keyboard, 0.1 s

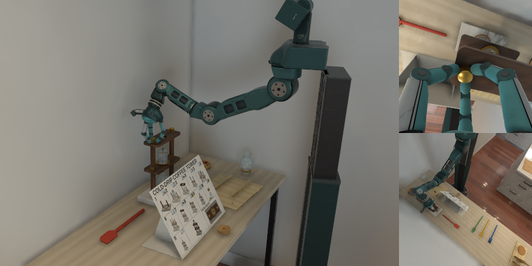R -192 764 1932, 1 100 0, 66 -1 75, 23, tips 0 -21 151, 17 10 151, -17 10 151. Base. Camera 1094, 1 35 94, 100 -3 0

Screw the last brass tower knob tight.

> d1 q2 z4 thumb 0 3 0 middle -3 2 0
